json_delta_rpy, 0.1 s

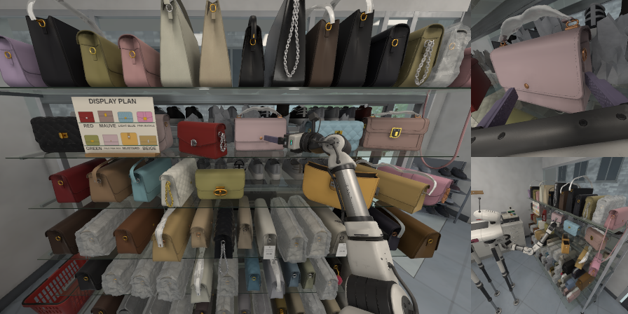R 904 -172 1388, 81 59 0, 59 -81 0, 110. Base. Head 0 17. Camera 263 -1 1498, 96 0 -29, 0 -100 0

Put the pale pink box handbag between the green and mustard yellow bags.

{"arm": {"position": {"x": -8.5, "y": 5.9, "z": -0.3}, "rotation": {"roll": 0.2, "pitch": 0.0, "yaw": 0.2}}}
